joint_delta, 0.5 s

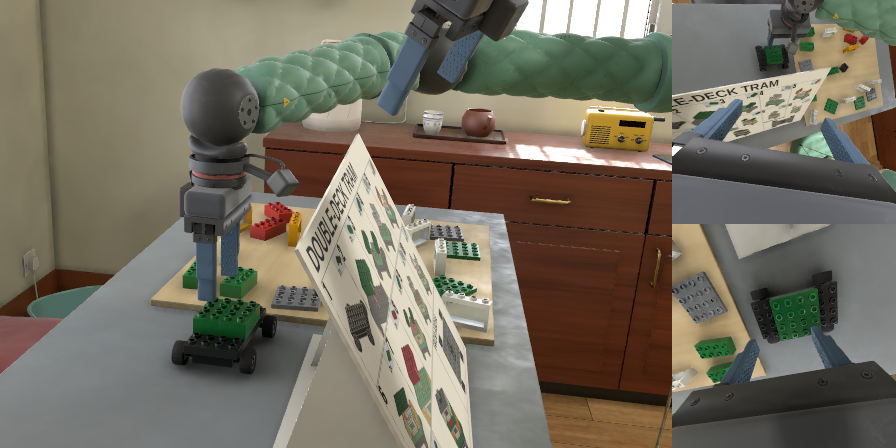R joints 93 3 -96 54 -84 86 -110, 974 126 82, 0 0 -100, 34 94 0, 73. L joints 96 60 -72 103 105 -83 6, 789 307 349, 26 -43 -87, -67 -73 16, 110. Torso joints 602. Base. Camera 996 1032 440, -17 -94 -30, -99 16 5

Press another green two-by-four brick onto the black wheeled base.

R519641484660503487550504 L500501500498501499498500 T499 B500500501
